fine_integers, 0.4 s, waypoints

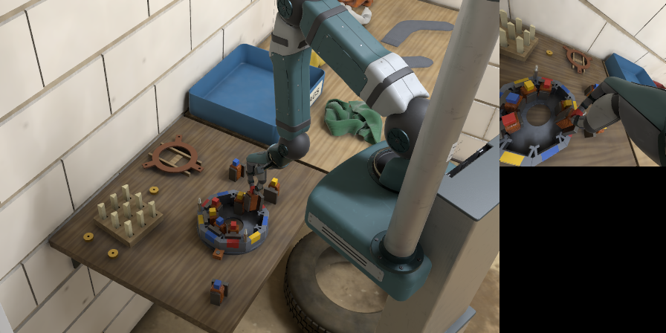R 450 21 116, -6 15 -99, 98 -20 -9, 3, tips 16 34 124, 16 57 126, 6 45 63. Base. Camera -327 785 1214, 53 -50 -68, -66 -75 5
45047,2067,11616,-23202,-18801,-660,268,1597,3373,12405,1586,5743,12556,643,4540,6281,0,0,0

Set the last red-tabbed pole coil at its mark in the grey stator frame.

44855,2273,11486,-23128,-18915,-718,7,1782,4627,12014,1772,4514,12077,640,4538,6265,4,0,-6
